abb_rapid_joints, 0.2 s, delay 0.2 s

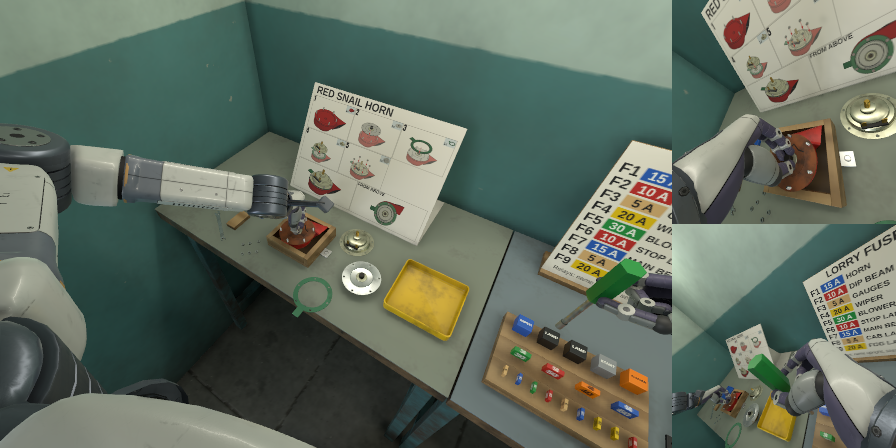R joints 57 87 -81 121 10 11 142, 474 -220 261, 8 95 -31, 100 -8 0, 11, tips 15 28 124, 15 64 125, 7 45 63, -10 43 56, -22 42 51. L joints 80 61 -110 106 35 -56 88, 554 331 62, 0 0 -100, -95 -31 0, 4, tips 16 -36 124, 24 -56 125, 6 -56 125, -10 -40 59, -21 -39 54. Torso joints 775. Base. Head 24 48. Camera 122 32 645, 61 27 -74, 41 -91 0
T_ROB_R: MoveAbsJ [57.1,87.3,-80.9,121.4,10.0,11.2,141.8], vmax, fine, tool0;
T_ROB_R: g_MoveTo 11.4;
T_ROB_R: Set_thumb [14.9,28.1,124.4];
T_ROB_R: Set_index [15.3,64.0,125.4];
T_ROB_R: Set_middle [6.9,45.0,63.2];
T_ROB_R: Set_ring [-10.0,43.1,55.9];
T_ROB_R: Set_little [-22.0,42.0,50.5];
T_ROB_L: MoveAbsJ [80.3,61.3,-109.6,106.0,34.9,-56.2,88.0], vmax, fine, tool0;
T_ROB_L: g_MoveTo 4.4;
T_ROB_L: Set_thumb [15.5,-36.3,124.2];
T_ROB_L: Set_index [23.7,-55.7,125.5];
T_ROB_L: Set_middle [6.2,-55.8,125.2];
T_ROB_L: Set_ring [-9.8,-40.5,59.1];
T_ROB_L: Set_little [-21.2,-39.4,53.8];
Set_torso [774.8];
Set_base [0.0,0.0,0.0];
Set_head [24.0,48.0];

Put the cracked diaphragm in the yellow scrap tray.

T_ROB_R: MoveAbsJ [57.1,87.4,-80.9,121.5,10.1,11.2,141.7], vmax, fine, tool0;
T_ROB_R: g_MoveTo 0.0;
T_ROB_R: Set_thumb [16.8,40.7,121.4];
T_ROB_R: Set_index [17.0,51.8,121.7];
T_ROB_R: Set_middle [6.9,45.1,63.2];
T_ROB_R: Set_ring [-10.1,43.3,55.8];
T_ROB_R: Set_little [-21.6,42.1,50.4];
T_ROB_L: MoveAbsJ [81.1,61.9,-109.2,106.9,36.0,-57.0,87.1], vmax, fine, tool0;
T_ROB_L: g_MoveTo 0.0;
T_ROB_L: Set_thumb [16.3,-43.8,121.5];
T_ROB_L: Set_index [22.8,-52.5,124.4];
T_ROB_L: Set_middle [6.0,-51.3,123.3];
T_ROB_L: Set_ring [-9.7,-41.5,56.7];
T_ROB_L: Set_little [-21.2,-40.4,52.5];
Set_head [23.9,48.0];
